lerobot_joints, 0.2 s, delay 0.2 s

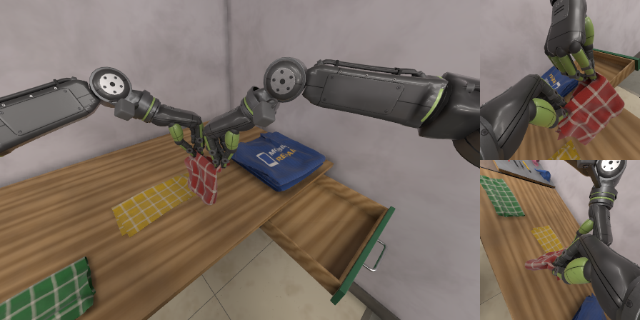R joints 116 26 -96 93 121 -52 -11, 454 46 1038, 2 10 -100, 25 96 10, 0, tips 15 41 125, 22 51 126, 4 48 126, -12 47 121, -28 49 109. L joints 109 47 -94 89 127 -57 -25, 517 113 1027, -1 -23 -97, -43 88 -20, 0, tips 15 -37 124, 21 -52 126, 4 -49 126, -13 -47 122, -28 -49 109. Torso joints 311. Base. Head 0 36. Camera 111 1 1295, 81 0 -59, 0 -100 0
{"right_j1.pos": 115.7, "right_j2.pos": 25.8, "right_j3.pos": -95.9, "right_j4.pos": 93.3, "right_j5.pos": 120.8, "right_j6.pos": -52.0, "right_j7.pos": -10.7, "right_grip.pos": 0, "right_thumb_x.pos": 15.4, "right_thumb_y.pos": 40.7, "right_thumb_z.pos": 124.9, "right_index_x.pos": 21.8, "right_index_y.pos": 51.2, "right_index_z.pos": 125.9, "right_middle_x.pos": 4.0, "right_middle_y.pos": 47.9, "right_middle_z.pos": 125.8, "right_ring_x.pos": -12.0, "right_ring_y.pos": 46.5, "right_ring_z.pos": 121.4, "right_little_x.pos": -27.8, "right_little_y.pos": 49.3, "right_little_z.pos": 109.1, "left_j1.pos": 108.7, "left_j2.pos": 46.8, "left_j3.pos": -93.9, "left_j4.pos": 89.1, "left_j5.pos": 127.2, "left_j6.pos": -56.7, "left_j7.pos": -25.1, "left_grip.pos": 0, "left_thumb_x.pos": 14.9, "left_thumb_y.pos": -37.1, "left_thumb_z.pos": 124.1, "left_index_x.pos": 21.5, "left_index_y.pos": -51.6, "left_index_z.pos": 126.0, "left_middle_x.pos": 3.6, "left_middle_y.pos": -48.9, "left_middle_z.pos": 126.3, "left_ring_x.pos": -12.7, "left_ring_y.pos": -47.4, "left_ring_z.pos": 121.8, "left_little_x.pos": -28.0, "left_little_y.pos": -49.1, "left_little_z.pos": 109.2, "t1.pos": 310.7, "forward.pos": 0.0, "left.pos": 0.0, "turn_left.pos": 0.0, "pan.pos": 0.0, "tilt.pos": 36.0}

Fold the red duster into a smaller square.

{"right_j1.pos": 116.1, "right_j2.pos": 25.6, "right_j3.pos": -95.4, "right_j4.pos": 92.5, "right_j5.pos": 121.2, "right_j6.pos": -52.5, "right_j7.pos": -10.9, "right_grip.pos": 0, "right_thumb_x.pos": 20.7, "right_thumb_y.pos": 82.9, "right_thumb_z.pos": 99.3, "right_index_x.pos": 18.7, "right_index_y.pos": 26.2, "right_index_z.pos": 112.6, "right_middle_x.pos": 5.0, "right_middle_y.pos": 35.5, "right_middle_z.pos": 118.9, "right_ring_x.pos": -12.0, "right_ring_y.pos": 46.5, "right_ring_z.pos": 121.4, "right_little_x.pos": -27.7, "right_little_y.pos": 49.2, "right_little_z.pos": 109.1, "left_j1.pos": 109.3, "left_j2.pos": 46.4, "left_j3.pos": -93.5, "left_j4.pos": 88.3, "left_j5.pos": 127.5, "left_j6.pos": -57.4, "left_j7.pos": -25.1, "left_grip.pos": 0, "left_thumb_x.pos": 20.3, "left_thumb_y.pos": -77.8, "left_thumb_z.pos": 101.1, "left_index_x.pos": 18.3, "left_index_y.pos": -26.0, "left_index_z.pos": 112.8, "left_middle_x.pos": 5.1, "left_middle_y.pos": -34.9, "left_middle_z.pos": 118.8, "left_ring_x.pos": -12.7, "left_ring_y.pos": -47.3, "left_ring_z.pos": 121.8, "left_little_x.pos": -27.9, "left_little_y.pos": -49.0, "left_little_z.pos": 109.3, "t1.pos": 311.3, "forward.pos": -0.3, "left.pos": -0.1, "turn_left.pos": 0.0, "pan.pos": 0.0, "tilt.pos": 36.1}
